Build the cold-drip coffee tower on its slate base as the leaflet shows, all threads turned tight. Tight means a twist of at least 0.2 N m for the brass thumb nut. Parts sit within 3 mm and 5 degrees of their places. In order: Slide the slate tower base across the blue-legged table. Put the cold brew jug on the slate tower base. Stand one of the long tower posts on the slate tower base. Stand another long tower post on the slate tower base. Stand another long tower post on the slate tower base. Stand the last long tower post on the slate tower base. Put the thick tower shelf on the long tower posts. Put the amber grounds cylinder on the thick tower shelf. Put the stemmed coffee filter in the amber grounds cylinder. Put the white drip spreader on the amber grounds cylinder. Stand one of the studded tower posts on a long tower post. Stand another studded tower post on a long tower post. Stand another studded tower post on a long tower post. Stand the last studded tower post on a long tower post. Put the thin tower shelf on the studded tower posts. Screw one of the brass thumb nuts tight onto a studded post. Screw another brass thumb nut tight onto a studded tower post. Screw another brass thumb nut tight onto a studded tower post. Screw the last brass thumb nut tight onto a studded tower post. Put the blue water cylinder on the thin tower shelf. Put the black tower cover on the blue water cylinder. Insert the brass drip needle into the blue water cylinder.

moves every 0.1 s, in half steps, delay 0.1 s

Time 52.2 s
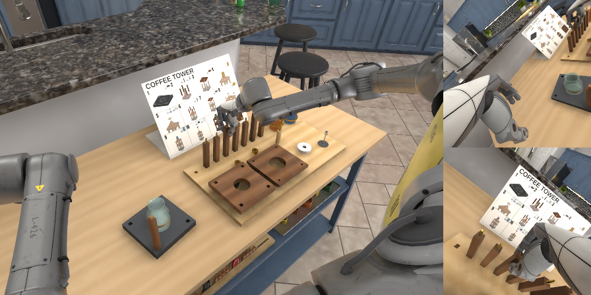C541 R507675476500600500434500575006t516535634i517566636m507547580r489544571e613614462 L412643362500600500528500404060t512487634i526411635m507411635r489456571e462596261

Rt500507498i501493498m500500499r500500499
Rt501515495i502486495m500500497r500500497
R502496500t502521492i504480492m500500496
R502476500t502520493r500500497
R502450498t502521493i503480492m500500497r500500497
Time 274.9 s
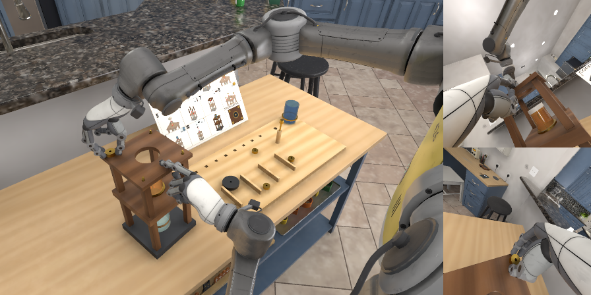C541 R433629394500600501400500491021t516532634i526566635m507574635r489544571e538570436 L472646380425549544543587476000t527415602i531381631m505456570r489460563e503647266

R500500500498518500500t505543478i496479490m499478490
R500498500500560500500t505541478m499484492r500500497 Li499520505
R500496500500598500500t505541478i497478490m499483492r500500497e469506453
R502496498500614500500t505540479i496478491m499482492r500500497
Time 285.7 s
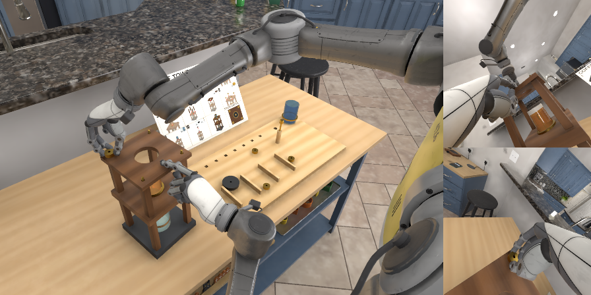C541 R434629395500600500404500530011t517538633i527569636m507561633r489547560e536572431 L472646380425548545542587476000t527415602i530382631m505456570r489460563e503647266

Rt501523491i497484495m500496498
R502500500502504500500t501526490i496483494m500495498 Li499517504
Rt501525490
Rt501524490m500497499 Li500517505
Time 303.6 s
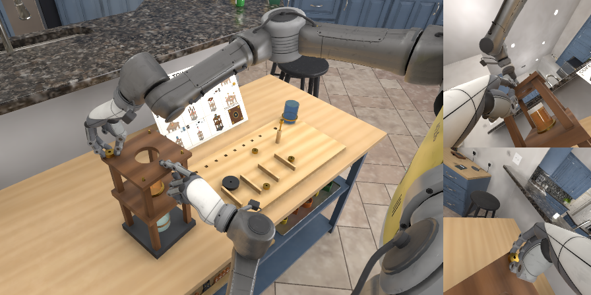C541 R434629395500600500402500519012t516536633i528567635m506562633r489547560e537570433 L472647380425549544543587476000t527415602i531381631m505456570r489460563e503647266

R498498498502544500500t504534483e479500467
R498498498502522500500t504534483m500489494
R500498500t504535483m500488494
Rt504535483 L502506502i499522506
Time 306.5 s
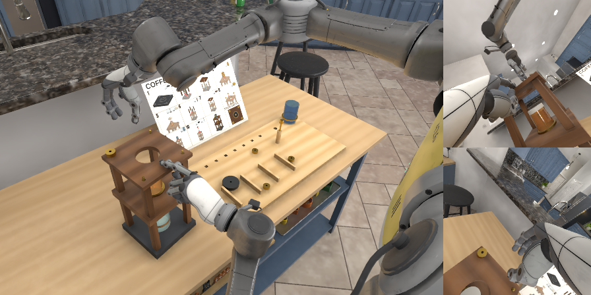C541 R444616415500600500411499546037t514524634i526577635m507577635r489544571e547563446 L472646380425549544543587476000t527415602i531382631m505456570r489460563e503647266

R559548586500506500500e562520558
R563550580500506500500
R568552576500506498500
R572552570500506498500
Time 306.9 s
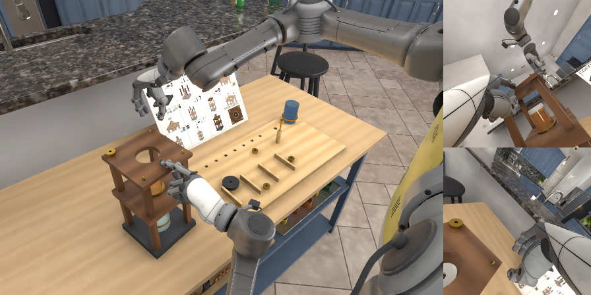C541 R457627433500600500413500550037t514524634i526577635m507577635r489544571e561568458 L472646380425549544543587476000t527415602i531382631m505456570r489460563e503647266

R578554563500506500500
R584554553500506500500e577524540
R589554545500506498500
R591556535498506498500
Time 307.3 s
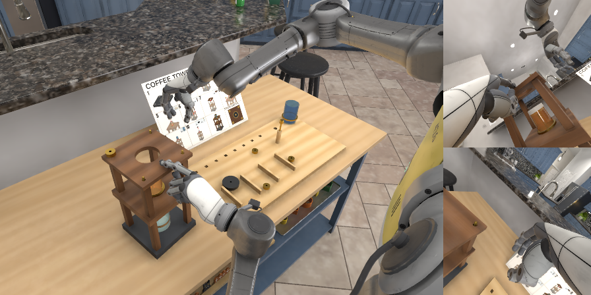C541 R474638444500600501415499553037t514524634i526577635m507577635r489544571e577573467 L472646380425549544543587476000t527415602i531382631m505456570r489460563e503647266

R595558525498508500500
R598556515500508500500
R600554505500506498500e572524516
R598552497500506498500e568520512
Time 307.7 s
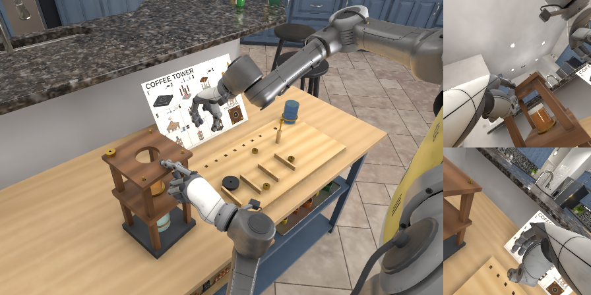C541 R495650448499600500418499558037t514524634i526577635m507577635r489544571e595580472 L472646380425549544543587476000t527415602i531382631m505456570r489460563e503647266

R598552487500506498500e568526508 Li499519505
R599550479500506498500e566530504
R601548473500506498500e566528502 Li500518504
R599546467e564528498
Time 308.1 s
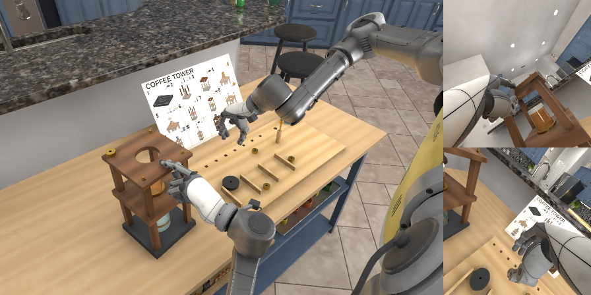C541 R516661445500600500421499561037t514524634i526577635m507577635r489544571e610585473 L472646380425549544543587476000t527415602i531382631m505456570r489460563e503647266

R595548463498504500500e560532494
R593552463500506500500e556534492
R585562465500506498500
R569578470500504498500
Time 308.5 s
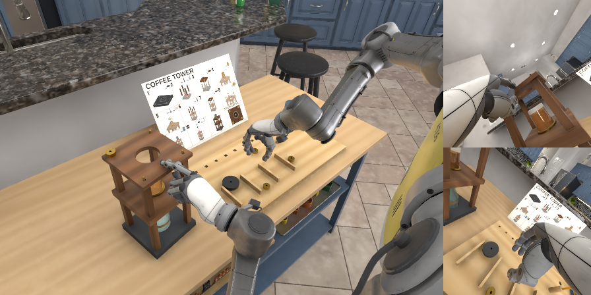C541 R537674436500600500424500565037t514524634i526577635m507577635r489544571e622593471 L472646380425549544543587476000t527415602i531382631m505456570r489460563e503647266

R545590477
R522588489e507550480 Li499518505
R508574494e497538484
R502554498e496528488
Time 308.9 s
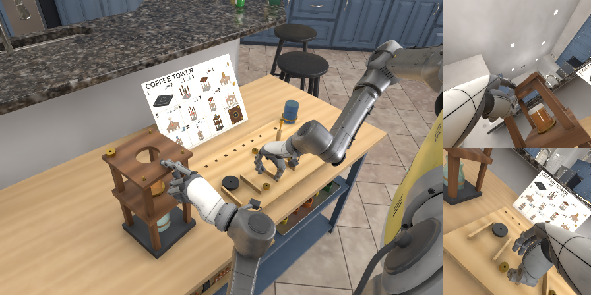C541 R542690434500600500424500565037t514524634i526577635m507577635r489544571e625604467 L472646380425549544543587476000t527415602i531381631m505456570r489460563e503647266

R502534498
hold
hold
hold
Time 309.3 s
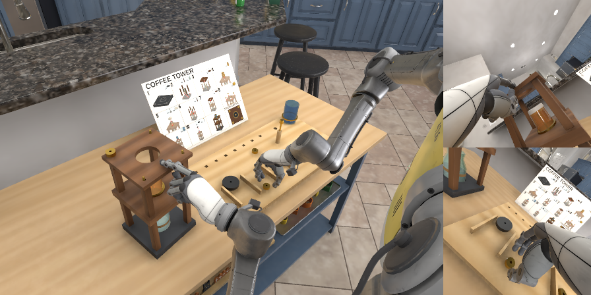C541 R542694434500600500424500565037t514524634i526577635m507577635r489544571e625606466 L472646380425549544543587476000t527415602i531381631m505456570r489460563e503647266

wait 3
R498498498
hold
hold
R500500498
hold
hold
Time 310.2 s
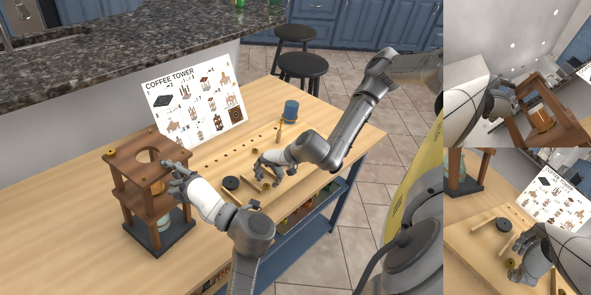C541 R542694434500600500424500565037t514524634i526577635m507577635r489544571e625606466 L472646380425549544543587476000t527415602i531381631m505456570r489460563e503647266

R500498498
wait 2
R500514500
R502528500t500501500i500498500m500499500
R502530500t501505500i500494500m500495500
R502524498t501508500i500491500m500492500
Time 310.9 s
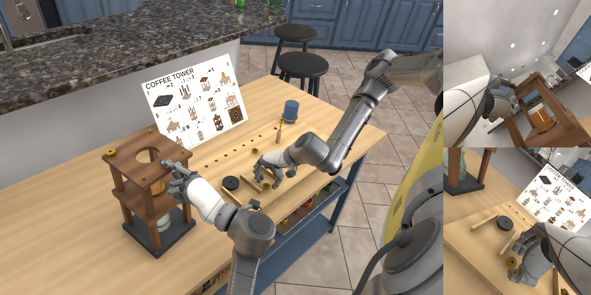C541 R542698434500600500424500565036t514524634i526576635m507577635r489544571e625609465 L472646380425549544543587476000t527415602i531381631m505456570r489460563e503647266

R502514498t502510500i500495500m500490500
Rt500503500i499494500m500495500
Rt500502500m500497500
Rt500504499i499497499m500497499 Li499518504
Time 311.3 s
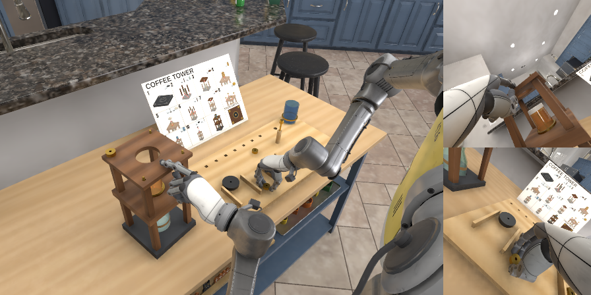C541 R542701434500600500424500565019t516532634i526568636m507568635r489544571e625610464 L472646380425549544543587476000t527415602i531381631m505456570r489460563e503647266

Rt501517495i499493497m500492497r500500497
Rt502525491i498489496m499489495
Rt502525490i498488495m499488494r500500497
Rt502523491r500500497
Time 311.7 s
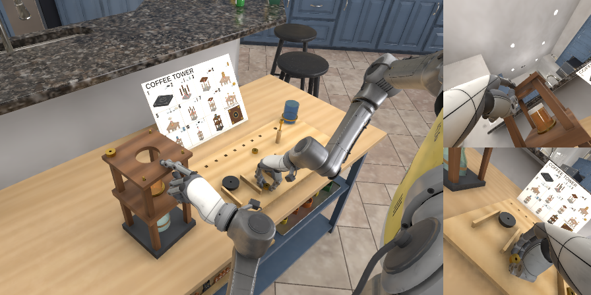C541 R542701434500600500424500565014t516536633i525567635m506566635r489544568e625610464 L472646380425549544543587476000t527415602i531382631m505456570r489460563e503647266

R500494500t502523492i498486496m500487495r500500497
R498474500t502523492i498486496r500500497e496482510
R498448498t502524491r500501497e495468516
R492426496t501522492i498488496m500489495r500501497e495460520
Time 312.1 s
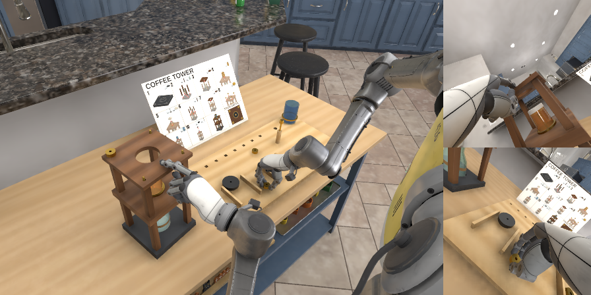C541 R542697435500600500424500565014t516535633i525566635m507565635r489544565e625607466 L472646380425549544543587476000t527415602i531382631m505456570r489460563e503647266

R484414495t501519493i498490496m500490495r500501497e491456522 Li500517505
R472412493t501518494i498490497m499491496e479458519
R460416491500496500500t500516495i499491497r500501498e469460517
R444420488500484500500t500515495i499492497m500492496e457456517
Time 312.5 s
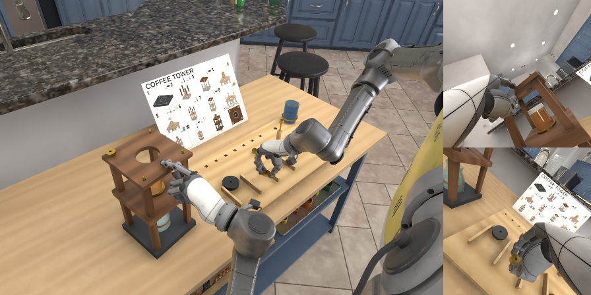C541 R538680434500600500424500565014t516535633i525566635m506566635r489545561e622598470 L472646380425549544543587476000t527415602i531381631m505456570r489460563e503647266

R430422486500476498500t500514496m500492497r499502499
R420422485500474498500t500514496i498494498m500493497
R414420483500476500500t500518494i498492497m500491496 Li499518505
R414420483500478500500t500519494e432448508
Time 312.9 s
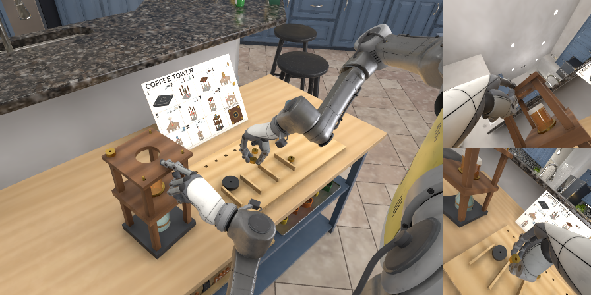C541 R523664431500600500414500551015t516534634i526566635m506565635r488547560e610589472 L472646380425549544543587476000t527415602i531381631m505456570r489460563e503647266

R414422483500478500500t500518494e434444506
R414422483500478502500t500519493e434446500
R414420483500478502500t500519494e434442496
R416422483500478500500t500520493i498491497e434444492 Li499518504
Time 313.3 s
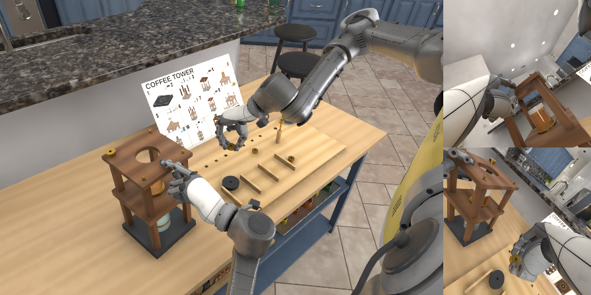C541 R505648428500600500407500537014t516535633i526566635m507566635r488547560e595577473 L472646380425549544543587476000t527415602i531381631m505456570r489460563e503647266

R416420483500478500500t500520493i498490497m499489495e436448488
R414422483500478502500t500520493e440444486
R414422483500478502500t500520493e441444482
R416422483500480500500t500520493i498491497m500490496
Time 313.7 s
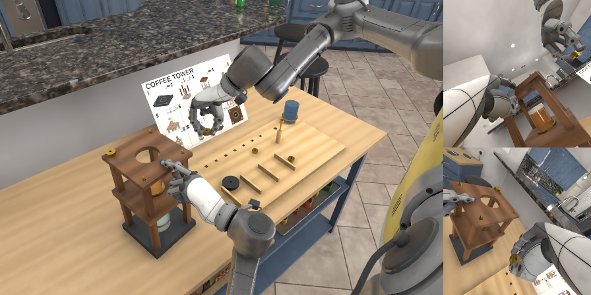C541 R486632425500600500402500521014t516535634i526566635m506565635r488547560e582565470 L472646380425549544543587476000t527415602i531381631m505456570r489460563e503647266

R416420483500480500500t500519493
R416422483500478502500t500519494
R416424483500478502500t500518494i499491497
R418440485500476502500t499518494 Li499517505
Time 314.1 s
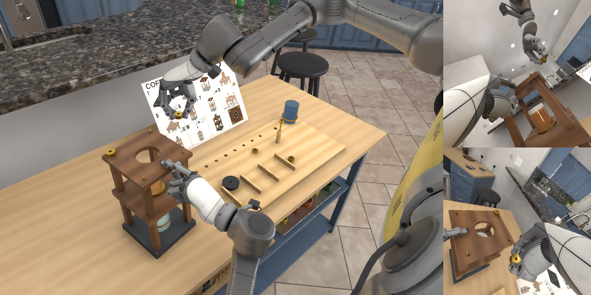C541 R468615421501600500400501505014t516535634i525566635m506566635r488547560e569554463 L472646380425549544543587476000t527415602i531382631m505456570r489460563e503647266

R422464486500476502500t499518494i499492497m500491496
R444512490500486502500t499517494
R468550495t499516495i498493498e473532483
R490562500500500502500t499517494e484536491 Li498518505
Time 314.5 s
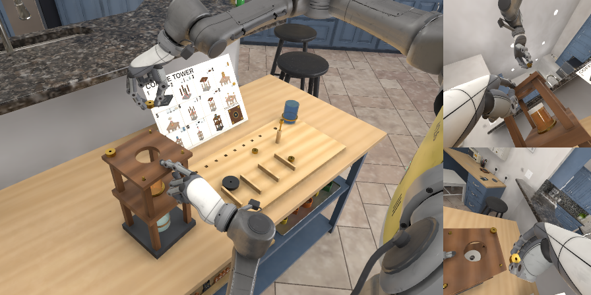C541 R454612419501600500400501492014t516535633i526566635m507566635r488547560e560555457 L472646380425549544543587476000t527415602i532381631m505456570r489460563e503647266

R500546500t499518494i498491498
R504524500t499518494
Rt499517494
Rt499516495i499492497 Li499518504
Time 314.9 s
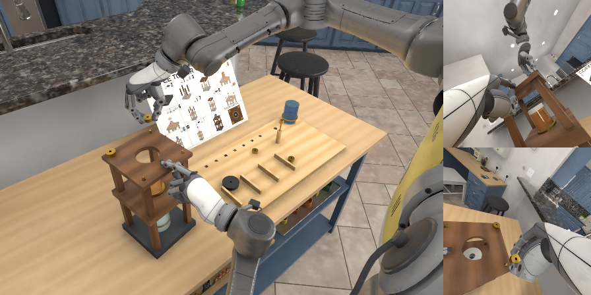C541 R453620419500600500400500492014t516535633i526566636m507566635r488547560e559558457 L472646380425549544543587476000t527415602i531381631m505456570r489460563e503647266

Rt498515495i499493497m500492496
Rt498514496m500492497
Rt498513496i498494498m500493497
R502500500t498516495i498493498m500492497
